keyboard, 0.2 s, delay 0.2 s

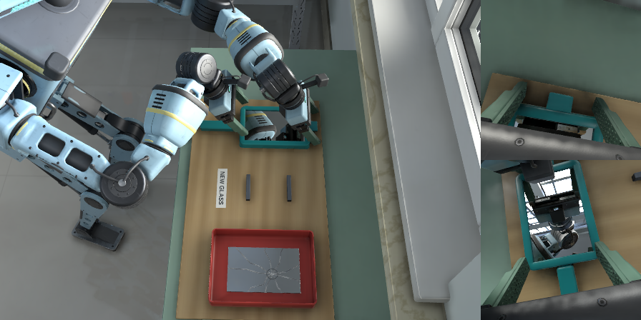R 3 1055 795, 51 86 0, -1 1 -100, 90. L 190 1092 791, 52 85 -2, -3 0 -100, 90. Base. Camera 1900, 0 85 53, 100 0 0

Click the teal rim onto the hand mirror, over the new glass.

R> a17 r23 s30 L> a15 r25 w18
